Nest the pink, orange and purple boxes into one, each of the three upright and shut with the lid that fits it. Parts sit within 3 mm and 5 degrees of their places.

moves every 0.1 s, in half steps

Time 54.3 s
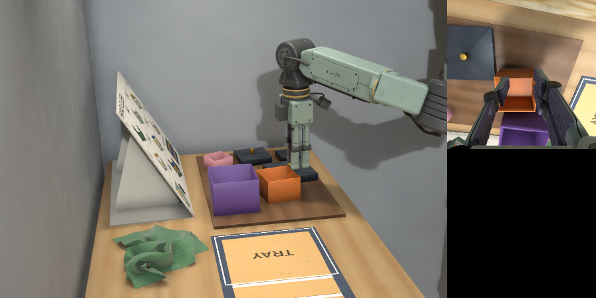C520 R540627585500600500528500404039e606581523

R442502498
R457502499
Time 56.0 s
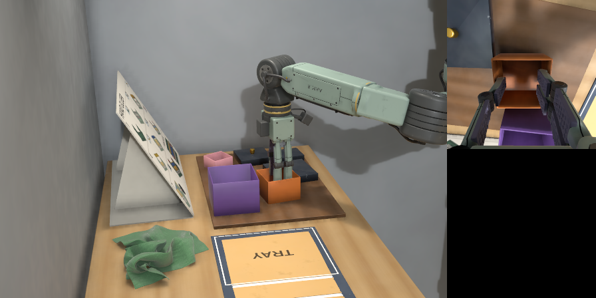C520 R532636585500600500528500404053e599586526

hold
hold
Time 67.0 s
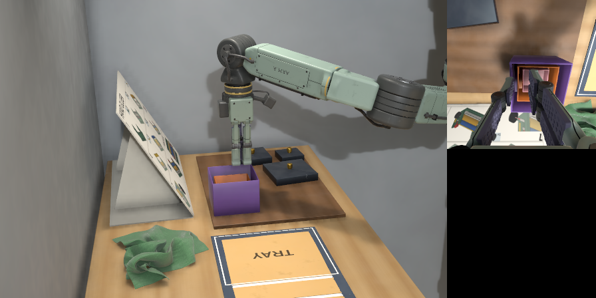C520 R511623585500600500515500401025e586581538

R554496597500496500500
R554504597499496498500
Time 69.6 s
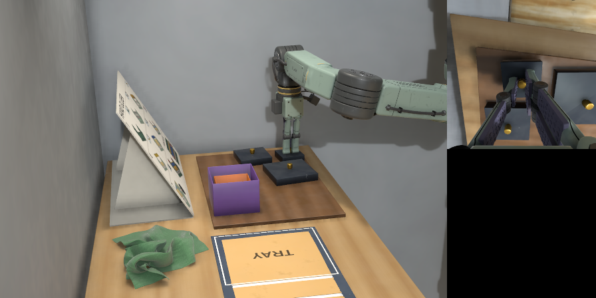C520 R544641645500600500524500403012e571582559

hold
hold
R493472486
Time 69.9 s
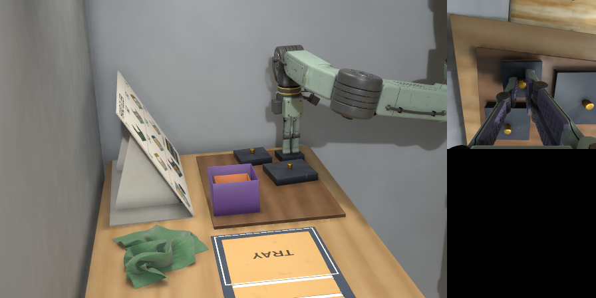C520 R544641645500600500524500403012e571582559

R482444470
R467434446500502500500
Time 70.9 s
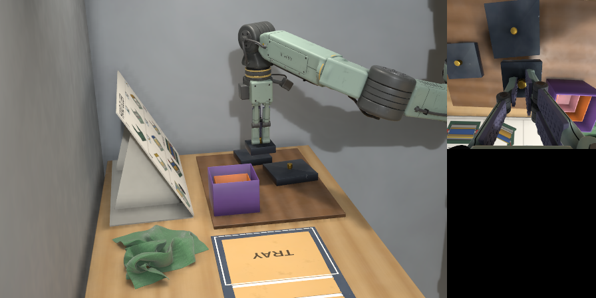C520 R521620605501600500517500401012e583578543

R442484402
R443488404501504502500
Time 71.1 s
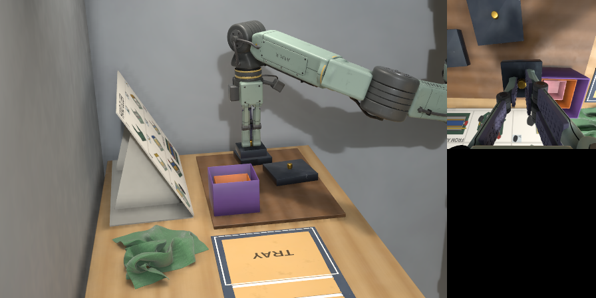C520 R514618594501600500515500401012e584578541

R443490406501506502500
R449494415498506501500
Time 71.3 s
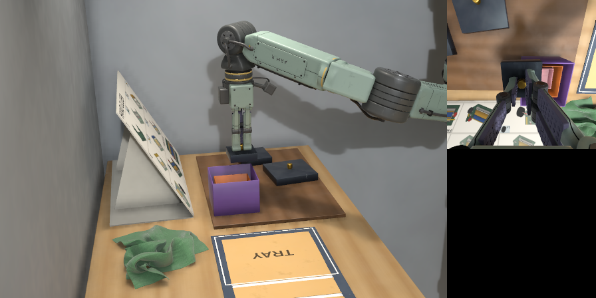C520 R509616584500600501513501401012e584579541

R459500430
R472504453
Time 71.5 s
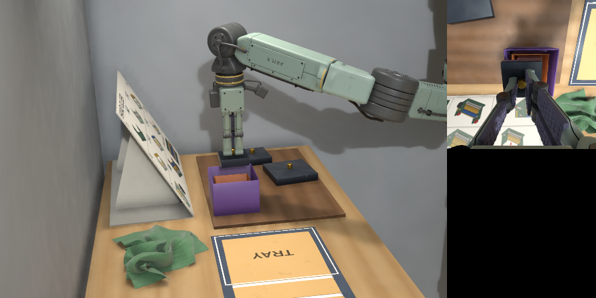C520 R504616576501600500512500401012e584579542

R485506476499502503500
R493504492
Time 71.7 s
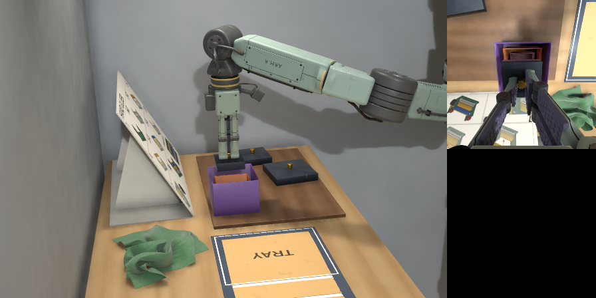C520 R502617573500600500511500401012e583579542

hold
hold
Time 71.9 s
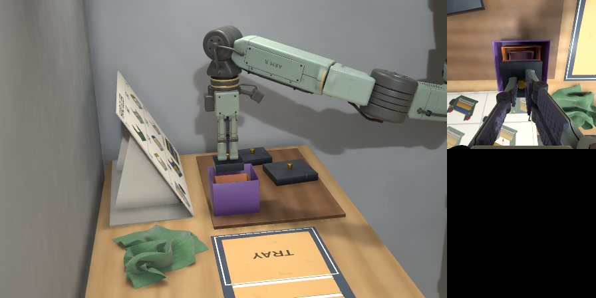C520 R502617573500600500511500401012e584579542

hold
R510512503
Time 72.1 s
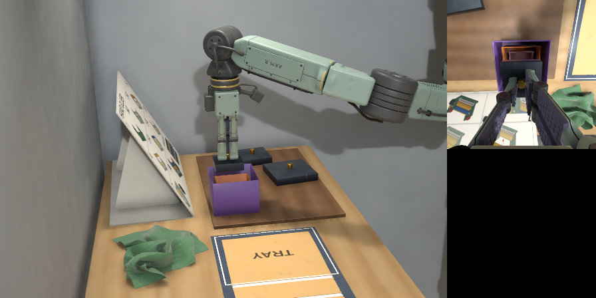C520 R502617573500600500511500401012e584579542

R518526504
R513542501
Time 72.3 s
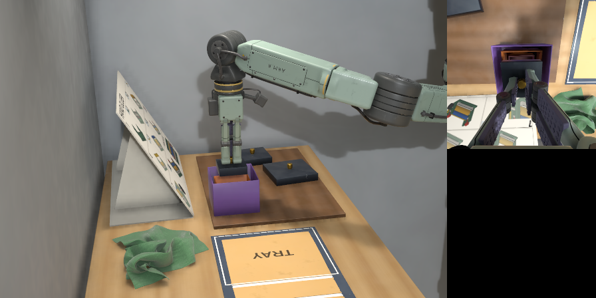C520 R504621574499600500511500401012e585581540

R504548500
R500550500
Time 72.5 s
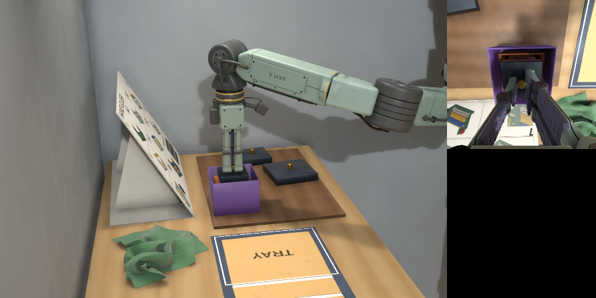C520 R504626574500600500511500401012e585583538

R500544500
R500534500
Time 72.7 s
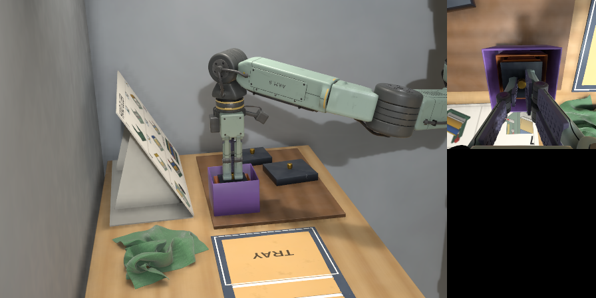C520 R504630574500600500511500401012e586586537

R500526500
R500522500
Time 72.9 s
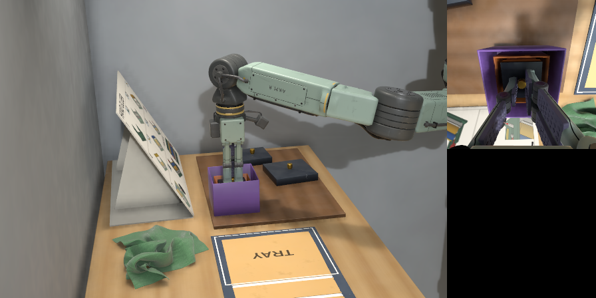C520 R504633574500600500511500401012e586587537

R501520502
R500514500
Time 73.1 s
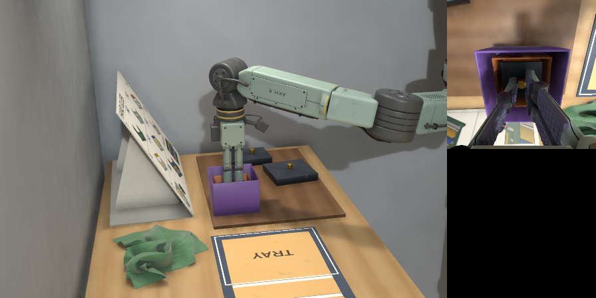C520 R504635574500600500511500401012e586588537

R500508500
hold
hold
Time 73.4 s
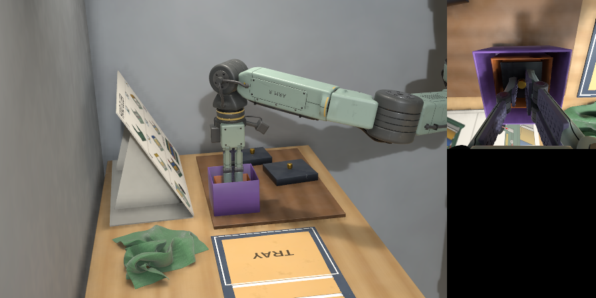C520 R504635574499600500511500401012e586589536

R500502500500500500513
hold
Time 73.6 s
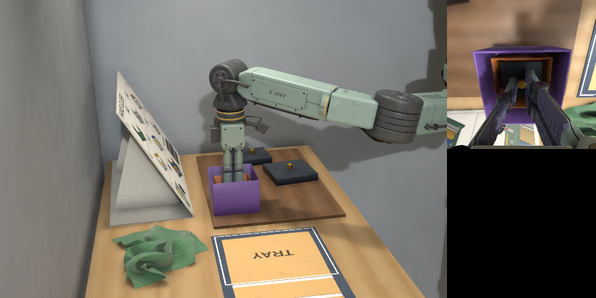C520 R504636574500600500511500401012e586589536

hold
hold
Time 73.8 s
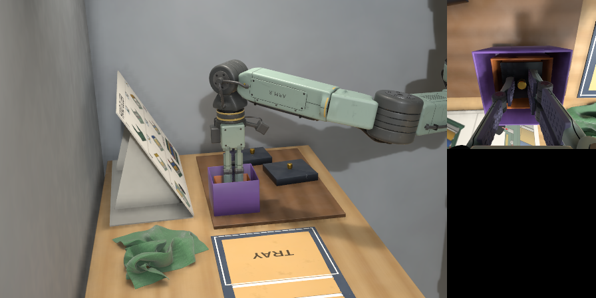C520 R504636574500600500511500401024e586589536

R500498500
hold
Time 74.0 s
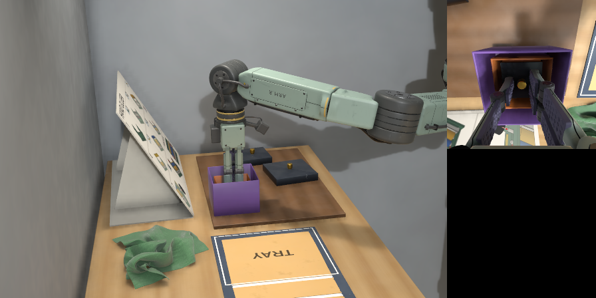C520 R504636574500600500511500401025e586589536

R501482502
R501452508
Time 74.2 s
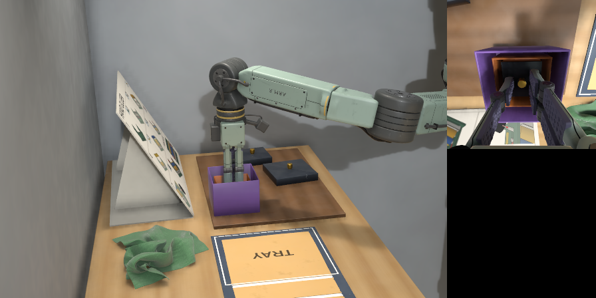C520 R504633574500600500511500401025e586588536

R505434526
R510440550500498500500
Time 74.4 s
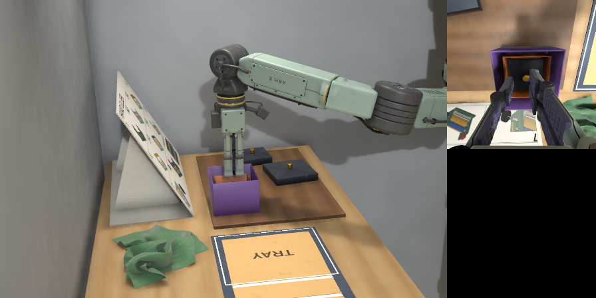C520 R505626577499600500511500401025e585585538

R515456575499496498500
R519474596499494498500
